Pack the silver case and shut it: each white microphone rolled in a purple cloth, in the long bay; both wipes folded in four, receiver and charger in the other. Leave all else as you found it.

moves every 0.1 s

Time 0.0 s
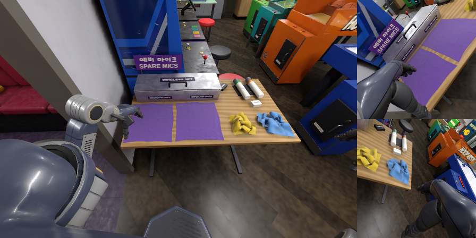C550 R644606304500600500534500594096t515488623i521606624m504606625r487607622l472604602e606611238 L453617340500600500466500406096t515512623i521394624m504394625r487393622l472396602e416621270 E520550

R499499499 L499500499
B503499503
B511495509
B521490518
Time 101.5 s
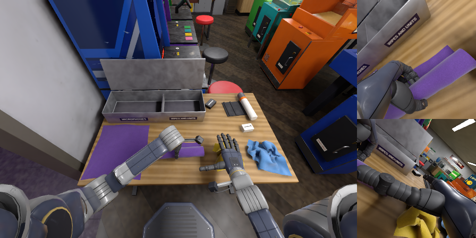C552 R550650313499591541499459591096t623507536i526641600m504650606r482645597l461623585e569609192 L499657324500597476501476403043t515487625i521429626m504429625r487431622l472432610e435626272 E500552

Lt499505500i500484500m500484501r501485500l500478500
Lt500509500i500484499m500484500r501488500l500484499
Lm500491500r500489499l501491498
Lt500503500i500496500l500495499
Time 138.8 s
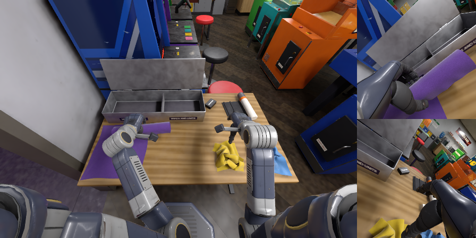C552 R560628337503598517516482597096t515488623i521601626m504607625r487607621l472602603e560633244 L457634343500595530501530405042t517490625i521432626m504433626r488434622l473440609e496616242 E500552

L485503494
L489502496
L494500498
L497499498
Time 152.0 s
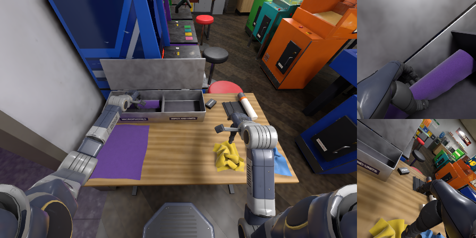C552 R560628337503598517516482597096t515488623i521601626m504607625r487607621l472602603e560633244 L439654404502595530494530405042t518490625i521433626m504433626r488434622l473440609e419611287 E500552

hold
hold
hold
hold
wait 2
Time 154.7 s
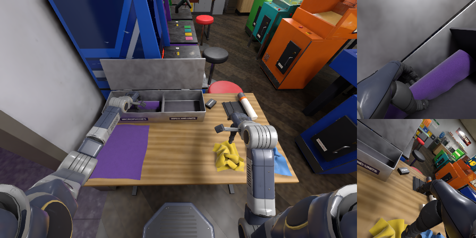C552 R560628337503598517516482597096t515488623i521601626m504607625r487607621l472602603e560633244 L439655404502595531494531405042t518490625i521433626m504433626r488435622l473440609e419612287 E500552

L500499497t498474496i499508498m500504498r500498499l499494502
L500499497t497490499i500493500m500491500r500489500l498485502
L500498498t497502499i500484499m500483499r500483500l499477500
L500497497t497505500i500484499m500484499l499482499
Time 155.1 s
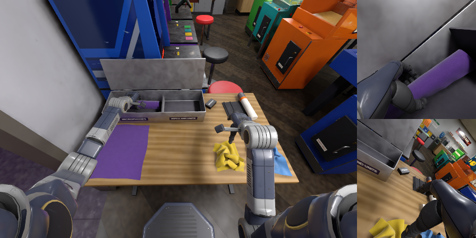C552 R560628337503598517516482597096t515488623i521601626m504607625r487607621l472602603e560633244 L439655403502595530494530405051t516487624i521421626m504421626r488421622l471420611e419612286 E500552

L501497496t499508500i500488499m500488499r500489499l501488498
Lt499504500i500496500m500494500l501494499
Lt500501500
L500499499
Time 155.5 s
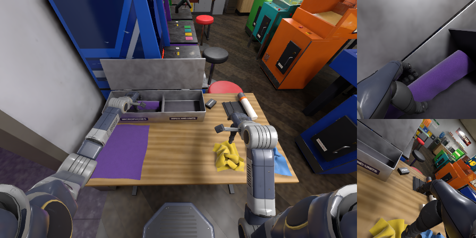C552 R560628337503598517516482597096t515488623i521601626m504607625r487607621l472602603e560633244 L439655403502595531494531405064t515493624i521413625m504414625r488413621l472411609e419613286 E500552

Li500501500
Lm501498500
hold
hold
L500493499m500498500
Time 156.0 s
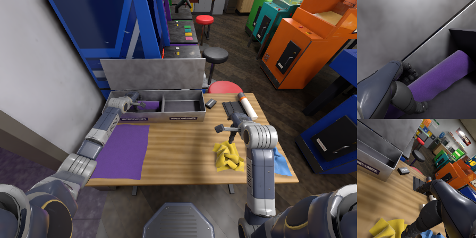C552 R560628337503598517516482597096t515488623i521601626m504607625r487607621l472602603e560633244 L439655403502595530494530405063t515492624i521414625m505414625r488413621l472411609e419613286 E500552

L501486499
L500478498
L500472496
L500469495
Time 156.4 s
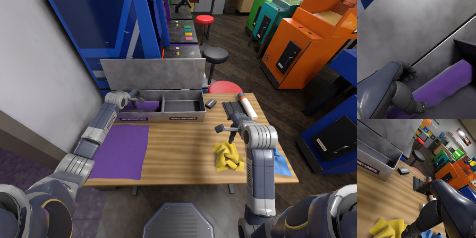C552 R560628337503598517516482597096t515488623i521601626m504607625r487607621l472602603e560633244 L439645402502595531494531405064t515492624i521414625m504412625r488413621l472411609e417612285 E500552

L501469495m500501500
L500469494e492493502
L500471492e491493501
L500474489
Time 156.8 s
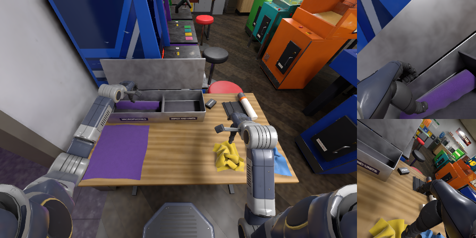C552 R560628337503598517516482597096t515488623i521601626m504607625r487607621l472602603e560633244 L438632399502595531494531405064t515492624i521414625m504413625r488413621l472411609e414610285 E500552

L500477487
L500480482
L499482478
L499485476
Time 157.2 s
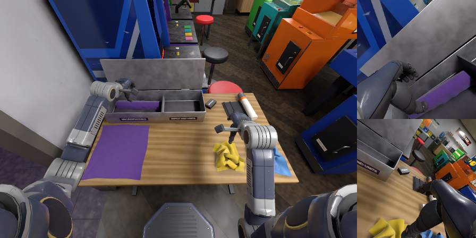C552 R560628337503598517516482597096t515488623i521601626m504607625r487607621l472602603e560633244 L438623391502595531494531405064t515492624i521414625m504413625r488413621l472411609e412611282 E500552

L498488477
L499492481
L500495486
L500498492
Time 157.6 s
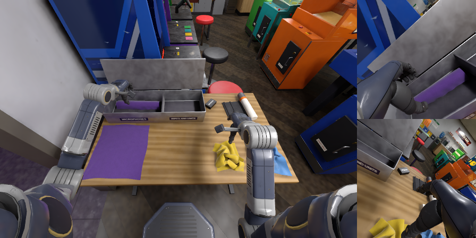C552 R560628337503598517516482597096t515488623i521601626m504607625r487607621l472602603e560633244 L438621384502595531494531405064t515492624i521414625m504413625r488413621l472411609e411614277 E500552

hold
hold
hold
R505499502500503501500t500504501i500499500m500495500r500495500l500487506 L500498497
R510497505500507503500t500511501i500491500m500487500r500487500 L499498494
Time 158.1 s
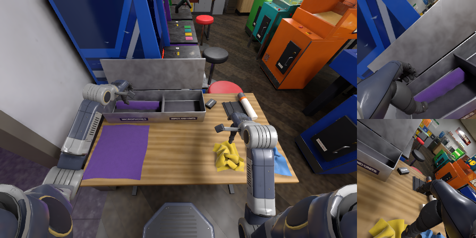C552 R561628338503598517518482597096t515489623i521600626m504606625r487606621l472600604e561633244 L437621384502595530494531405064t515492624i521414625m504413625r488413621l472411609e411614277 E500552

R515496509500510504500t500512501r500488500e522497516 L498498490499501500500
R519496513500512504500t500513500i500494498m499488500r500488500 L498498488
R521496515500514504500t500505500i500495499m499495500r500495500 L498497488
R521497516500514505500t500505500m500495500r500495500 L498497488499501500500
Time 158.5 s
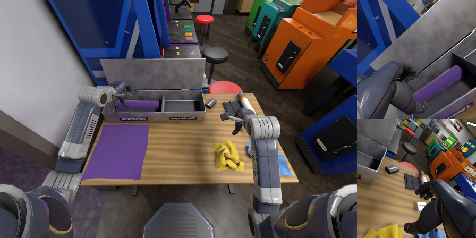C552 R567627342500599517533484593074t515503624i521591625m504592625r487592621l472590609e570631252 L436620380502595530493530405064t515492624i521414625m504413625r488413621l472411609e411615274 E500552

R521498517500514505500t500505500i500498500m500499500r500497500 L498497487e495500493
R520498517500514504500t500513500i500495500m500497500 L497498487499501500500
R520498518500514504500t500504500i500497500m500499500 L497498487
R520498519501514505500t500497500i501500500m500498500 L497497487499501500500
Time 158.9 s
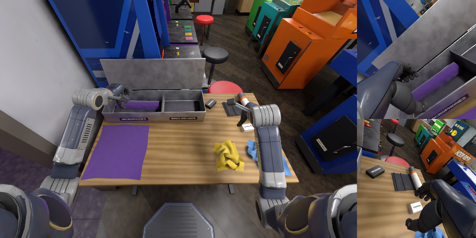C552 R577626351496599517556488582059t515512624i521585625m504588625r487588621l472589609e577627261 L435619374502596528492529405064t515492624i521414625m504413625r488413621l472411609e410616270 E500552

R520499520501514504500i500502500 L497497488
R520499520500514504500i500502500 L498497488499501500500
R520500521501514504500 L497497487
R520501521503514504500 L497497487499501500500
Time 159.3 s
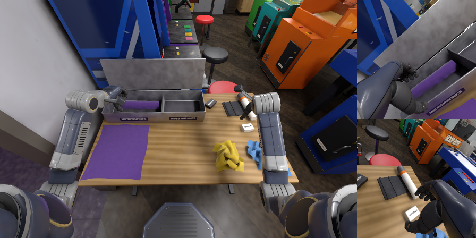C552 R586626361493598518573492568066t515506624i521587625m504587625r487588621l472589609e581623269 L434618369503596527491528404064t515492624i521414625m504413625r488413621l472411609e410618267 E500552

R519503522504514503500 L497498487
R519505524503513503500e506490516 L497497488499501501500
R519508525503513503500e506489517 L497498488
R519510526504514503500e503489517 L497498488499501500500
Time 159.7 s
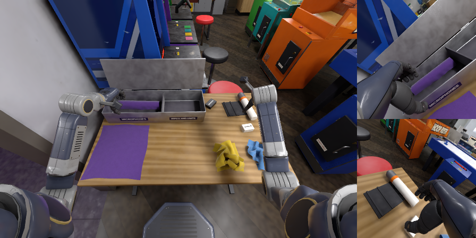C552 R594628372493597524585494552066t515506624i521587625m504587625r487588621l472589609e583619277 L432617364502596526489526404064t515492624i521414625m504413625r488413621l472411609e410619264 E500552

R518512526504514503500 L498498487
R519513527503514504500 L497497487499501500500
R519515528503514504500 L497497487
R518515529504514503500 L497497488499501500500
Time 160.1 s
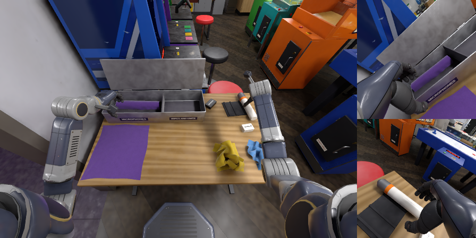C552 R603634385493595530595497532066t515506624i521587625m504587625r487588621l472589609e583613286 L431616358503597525488525404064t515492624i521414625m504413625r488413621l472411609e410620260 E500552

R516515527503513502500 L498498489
R513513524503511502500 L498498490
R510509518502508502500 L498498492499500500500
R507506511502505501500 L499498494
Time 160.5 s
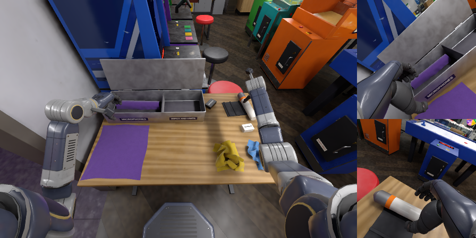C552 R609640396494594534599500516066t515506624i521587625m504587625r487588621l472589609e581605295 L430616354503597524487524404064t515492624i521414625m504413625r488413621l472411609e411621258 E500552

R504503505501503500500 L499499496
hold
hold
hold
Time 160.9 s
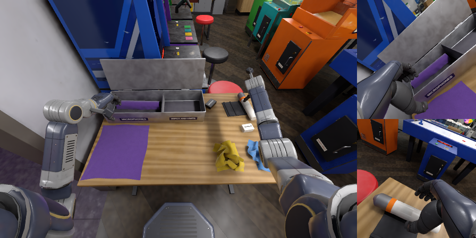C552 R610641397495593535599500513066t515506624i521587625m504587625r487588621l472589609e581604297 L430615354503597524487524404064t515492624i521414625m504413625r488413621l472411609e411621258 E500552

R500504500
R500508501
R499513502
R499517503
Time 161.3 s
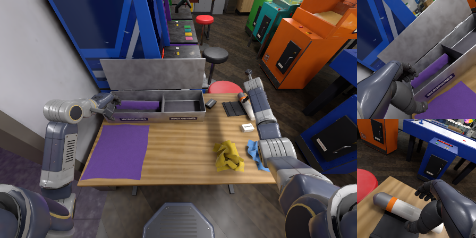C552 R610645398495594535599500513066t515506624i521587625m504587625r487588621l472589609e580604297 L430615354503597524487524404064t515492624i521414625m504413625r488413621l472411609e411621258 E500552

R499519504
R499518504
R499516503
R499514503
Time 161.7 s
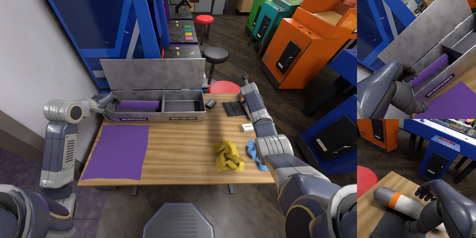C552 R609653400495594535599500514066t515506624i521587625m504587625r487588621l472589609e578602299 L430615354503597524487524404064t515492624i521414625m504413625r488413621l472411609e411621258 E500552

R500510502
R500507500
R499503499
hold
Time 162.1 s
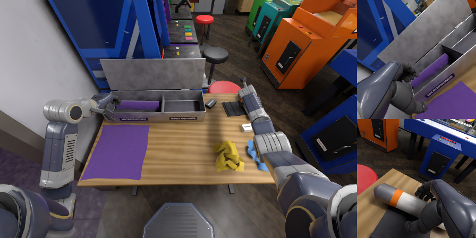C552 R609657401495594535599500513066t515506624i521587625m504587625r487588621l472589609e577601301 L430615354503597524487524404064t515492624i521414625m504413625r488413621l472411609e411621258 E500552

hold
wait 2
Rt500504500i500496500m500496500r500496500l500494500
Rt500505500i500495500m500495500r500495500
Rt500505500i500495500m500495500r500495500l500494500
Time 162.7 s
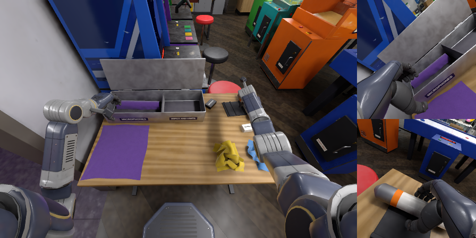C552 R609657401495593535599500513060t515509624i521584625m504584625r487585621l472584609e577601301 L430615354503597524487524404064t515492624i521414625m504413625r488413621l472411609e411621258 E500552

Rt500505500i500495500m500495500r500495500l500494500
Rt500504500i500495500m500495500r500495500l500494500
Rt500504500i500495500m500495500r500495500l500494500
Rt500504500i500495500m500495500r500495500l500494500
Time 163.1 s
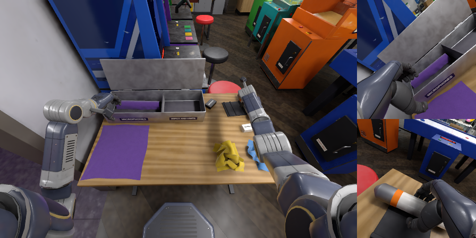C552 R609657401495593535599500513048t515515624i521577625m504577625r487578622l472576609e577601301 L430615354503597524487524404064t515492624i521414625m504413625r488413621l472411609e411621258 E500552

Rt500504500i500495500m500495500r500495500l500494500
Rt500504500i500495500m500495500r500495500l500494500
Rt500504500i500495500m500495500r501500500l500495500
Rt499500500i500495500m500495500r500501500l500495500
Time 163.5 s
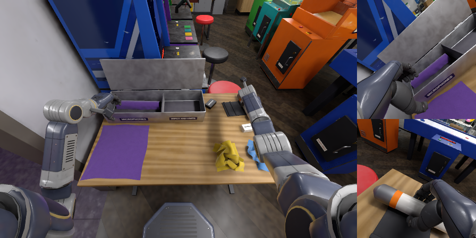C552 R609657401495594535599500513041t515517625i521573626m504573626r488575622l472570609e577601301 L430615354503597524487524404064t515492624i521414625m504413625r488413621l472411609e411621258 E500552

Ri500501500m500495500l501501500
Ri500501500m500494500
Rt500501500m500494500
Rm500493499
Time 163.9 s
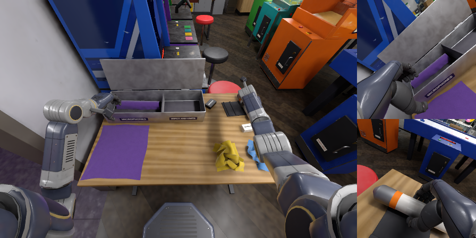C552 R609657401496593535599500513041t515516625i521573626m504571627r487576622l473571609e577601301 L430615354503597524487524404064t515492624i521414625m504413625r488413621l472411609e411621258 E500552

Rm500492499
Rt500507499i500497499m500496498r500499500
Rt501518497i500492498m500494497r500498500
Rt502527494i500487497m500491496r500497499l500499500
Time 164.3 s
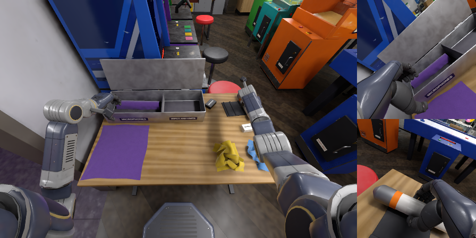C552 R609657401496594535599500514038t515518624i521572625m504571626r487575622l473571609e577601301 L430615354503597524487524404064t515492624i521414625m504413625r488413621l472411609e411621258 E500552

Rt502527493i500486497m500489496r500496499
hold
hold
Rr500498500l500498500
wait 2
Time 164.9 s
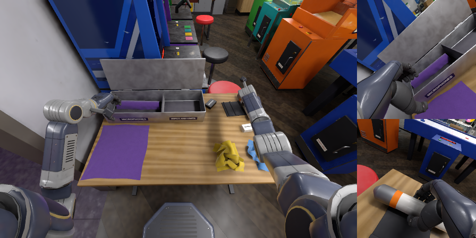C552 R609657401495593535599500514037t515520624i521572625m504571626r487572621l473571609e577601301 L430615354503597524487524404064t515492624i521414625m504413625r488413621l472411609e411621258 E500552

R500490498 L500500497500501500500
R500479498 L501500495
R500469496501499500500 L502501493499502500500
R499466491501498500500t500518496i499489498m501491498e510505492 L502501491498502500500
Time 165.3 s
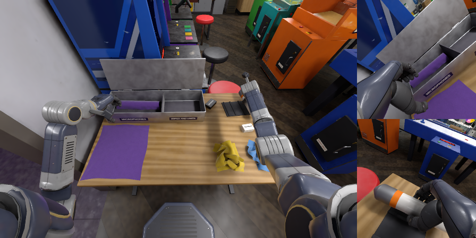C552 R609648400495593536599500514037t516519624i521572625m503570626r487571621l473570609e578602299 L431616352503597522485523404064t515492624i521414625m504413625r488413621l472411609e411621257 E500552

R494469482500496500500t500520496i499488498r500499500e511512484 L502501490499502501500
R487474472500494500500t500523494i500487497m501490497r500498500 L502501490499502501500
R482480464500493500500t501526494i500485497 L502502490498502500500
R478484460500492500500r500498500 L502502490498502500500
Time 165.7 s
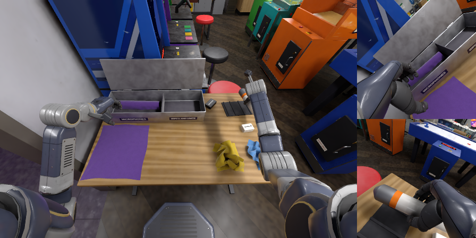C552 R603637387492593535597500523037t515519624i521572625m504570626r487570621l473570609e581611289 L432617348503598520482520404064t515492624i521414625m504413625r488413621l472411609e412622255 E500552

R476490462500491500500 L502502490499502500500
R475495467499490501500t501526493r501498500 L502501491499502500500e499500495
R475498472499488501500 L502501491499502500500
R474499474500486500500 L502502491498502501500
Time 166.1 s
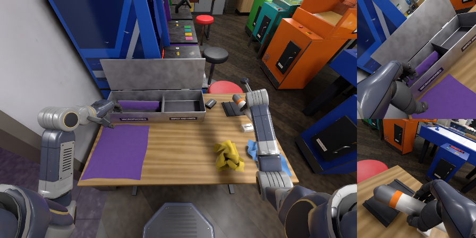C552 R592636374486593533592500539037t515519624i521572626m504570626r488570621l473570609e579621276 L433618344504598518479519404064t515492624i521414625m504413625r488413621l472411609e412623253 E500552

R472499475500485500500 L502502491498502501500
R470499475500485500500 L502502490499502500500
R469499476500485500500e493510478 L502502490499502500500
R469499477500485500500 L503501490498502500500
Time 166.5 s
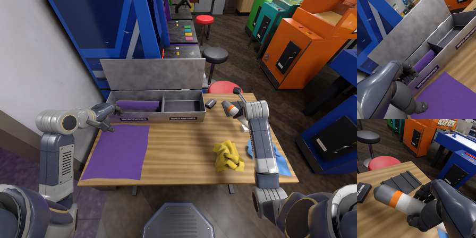C552 R578636363479593529581500559037t515519624i521572626m504570626r488570621l473570609e575627265 L434619340503599516476516404064t515492624i521414625m504413625r488413621l472411609e414624251 E500552

R468499479500485500500 L503501491498503501500
R467500481499485501500t500526493r500497499 L502502491
R466500482499485501500 L502502490499502500500
R466499484500486500500 L502501490498502500500
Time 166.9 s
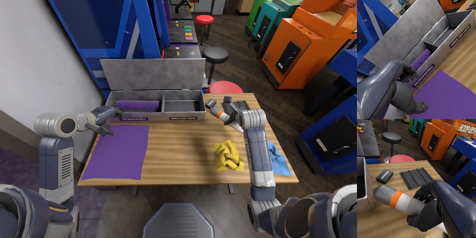C552 R563636355473593523566500575037t515519624i521572626m504570626r488569621l473570609e570630258 L435620336503599514473514405064t515492624i521414625m504413625r488413621l472411609e415625249 E500552

R466499486500486500500 L502501491498502500500
R466499487500485500500 L502502491499502500500
R466500488500485500500 L503502490499502501500
R466500489500485500500 L503501490499502501500
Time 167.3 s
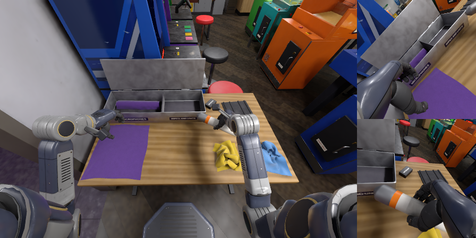C552 R548636350469594517548500588037t515519624i521572626m504570626r488569621l473570609e566631253 L436621333503599512470512405064t515492624i521414625m504413625r488413621l472411609e417626248 E500552

R465500490500485501500 L503502491498502500500
R464500491500486501500 L502502491498502500500
R463501491500486500500 L502501491499502501500
R464501491500485500500e503499504 L503501490499502501500
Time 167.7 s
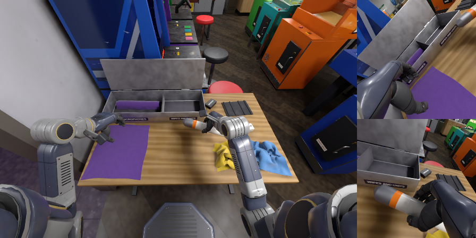C552 R532637346466594510527500596037t515519624i521572626m504570626r488569621l473570609e565632253 L437622329502600509467510406064t515492624i521414625m504413625r488413621l472411609e419627246 E500552

R463502492500485500500e505498507 L503502490498502500500
R464502494500486501500e505498510 L503502491498502500500
R466501496500487501500 L502501492499502500500
R471501497500489500500i500486496m500491497l501498500 L502501492499502500500
